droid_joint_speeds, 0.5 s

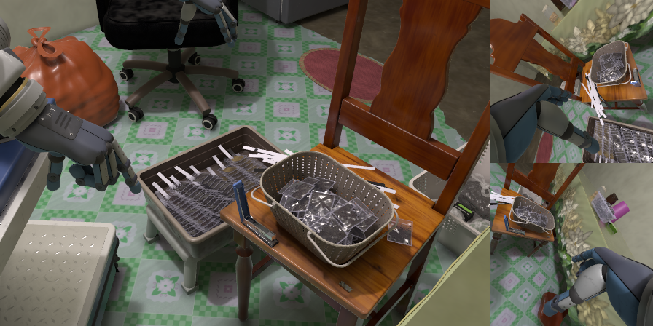R joints 0 -18 -13 147 16 15 -28, 498 -177 799, 0 0 -100, 100 0 0, 59, tips 13 -10 103, 13 88 104, 5 36 63, -8 34 56. L joints 16 4 -9 132 58 18 -77, 586 252 771, 0 0 -100, -100 0 0, 81, tips 13 10 103, 18 -89 104, 3 -89 105, -11 -90 102. Torso joints 267. Camera 687 -576 1195, -2 75 -66, 100 4 1

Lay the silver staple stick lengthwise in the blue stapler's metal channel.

[0.30, 0.56, 0.44, -0.27, -0.37, -0.01, 0.87, 0.66, 0.001, 0.034, -0.022, 0.001, -0.031, -0.022, 0.000, 0.000, 0.000, 0.000, 0.000, 0.000, 0.00, 0.00, 0.00, 0.00, 0.00, 0.00, 0.00, 0.00, 0.000, 0.000, 0.000, 0.000, 0.000, 0.000, 0.000, 0.000, 0.000, 0.000, 0.000, 0.000, 0.000]
